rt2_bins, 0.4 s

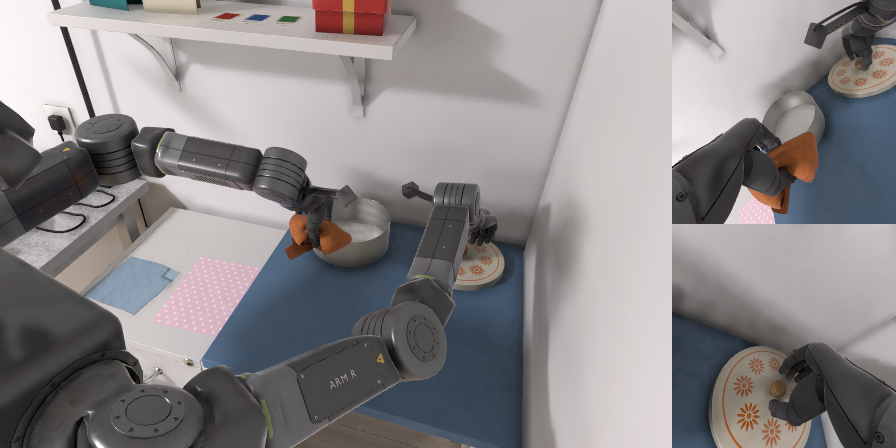R 776 -289 45, 11 -1 -99, 99 -9 11, 40, tips 15 19 124, 21 75 126, 4 74 125, -13 75 122, -27 77 109. L 566 -65 120, 3 0 -100, -98 -18 -3, 7, tips 15 -29 125, 21 -51 126, 4 -52 126, -13 -47 121, -27 -49 109. Base. Camera -32 -460 681, 69 41 -60, 52 -86 0

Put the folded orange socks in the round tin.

0 128 128 124 128 128 127 149 128 128 128 128 128 128 128 128 128 128 128 128 128 128 128 178 130 128 128 118 76 255 128 128 128 128 128 128 128 128 128 128 128 128 128 128 128 128 128 128
